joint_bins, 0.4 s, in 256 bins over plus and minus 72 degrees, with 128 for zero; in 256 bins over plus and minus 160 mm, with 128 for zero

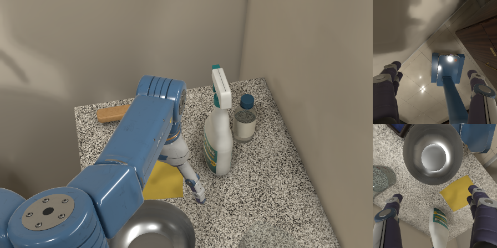R joints 172 71 109 -76 -74 -72, 446 -463 190, 2 -1 -100, -1 100 -1, 126, tips 0 -75 146, 12 74 147, -12 74 147. L joints 158 0 126 0 -30 90, 435 225 190, 0 0 -100, 0 -100 0, 126, tips 0 75 145, 12 -74 147, -12 -74 147. Torso joints 790. Camera -24 -802 1045, 55 34 -76, 54 -84 0

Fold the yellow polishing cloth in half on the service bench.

121 117 129 136 138 125 218 128 138 128 128 118 128 128 118 128 128 128 128 128 128 128 255 128 128 128 128 128 128 128 128 128 128
